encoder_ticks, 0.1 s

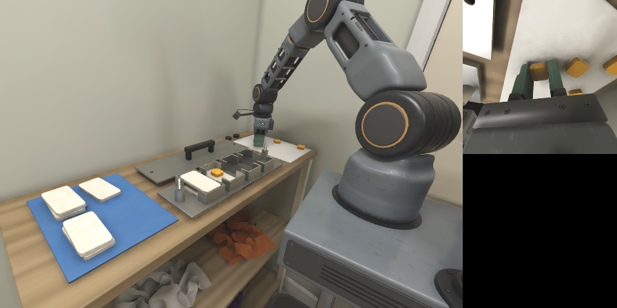R joints 34 41 97 0 42 -63, 463 -272 883, 0 0 -100, 48 -88 0, 27. Torso joints 523. Base. Camera 110 482 1164, 49 -78 -38, -83 -56 7
2437,2519,3149,2051,2522,1330,27,523,0,0,2048

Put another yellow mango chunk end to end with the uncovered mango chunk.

2415,2456,3196,2051,2538,1386,26,523,0,0,2048
